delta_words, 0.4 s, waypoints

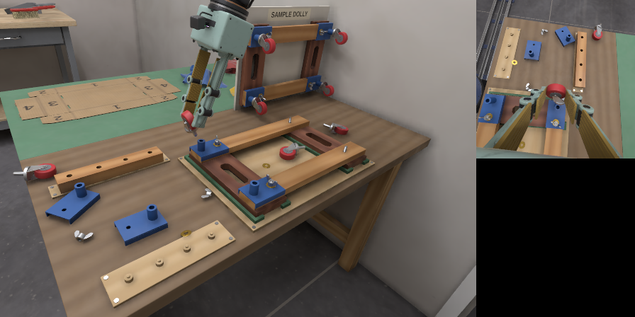R -88 315 687, -29 94 -19, -59 -2 81, 48. Base. Camera 1297, 4 54 84, 100 -7 0

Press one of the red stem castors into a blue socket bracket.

R right 34 down 10 away 30 tipnear 14 ccw 2 tipleft 18 close 10 B500500500
